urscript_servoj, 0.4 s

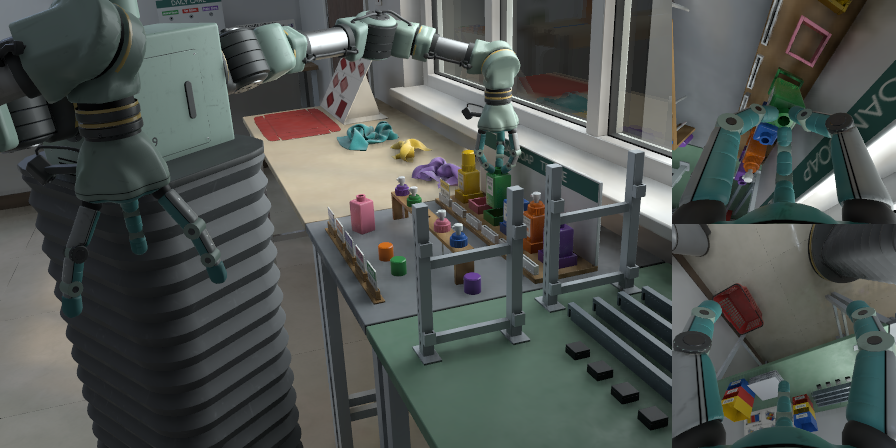R joints 100 55 -81 112 -125 130 102, 438 -284 333, 0 0 -100, 0 100 0, 142, tips 0 -82 147, 71 41 147, -71 41 147. L joints 114 88 -135 63 -104 86 59, 313 727 137, 0 0 -100, -35 94 0, 16, tips 0 15 146, 14 -8 146, -15 -8 146. Torso joints 425. Base. Camera 1024 -613 620, -63 68 -37, 76 65 -9
servoj([1.7378, 0.9679, -1.4157, 1.9596, -2.1856, 2.2632, 1.7766]) # right
rq_move(0) # right
set_thumb([0.000, -0.082, 0.147]) # right
set_index([0.071, 0.041, 0.147]) # right
set_middle([-0.071, 0.041, 0.147]) # right
servoj([1.9982, 1.5287, -2.3501, 1.1012, -1.8213, 1.4995, 1.0294]) # left
rq_move(226) # left
set_thumb([0.000, 0.015, 0.146]) # left
set_index([0.014, -0.008, 0.146]) # left
set_middle([-0.015, -0.008, 0.146]) # left
set_torso([0.425])
set_base([0.000, 0.000, 0.0000])

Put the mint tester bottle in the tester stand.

servoj([1.7391, 0.9672, -1.4145, 1.9580, -2.1859, 2.2669, 1.7740]) # right
servoj([1.8481, 1.5188, -2.2253, 1.0776, -1.7874, 1.4617, 1.0566]) # left
rq_move(252) # left
set_thumb([0.000, 0.003, 0.140]) # left
set_index([-0.001, 0.000, 0.137]) # left
set_middle([0.000, 0.000, 0.137]) # left
set_base([0.000, 0.000, -0.0003])
